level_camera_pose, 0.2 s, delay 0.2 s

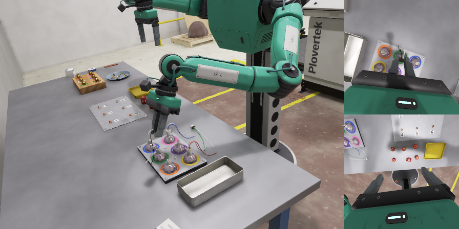R -121 229 1102, 0 100 0, -56 0 83, 110. L -101 426 702, -33 91 -26, -62 0 78, 16. Camera 537, -6 47 88, 99 13 0
R470557526500600500444500583110 L475607425467591474438500578016

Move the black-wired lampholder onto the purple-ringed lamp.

L477605427476591466418500557000
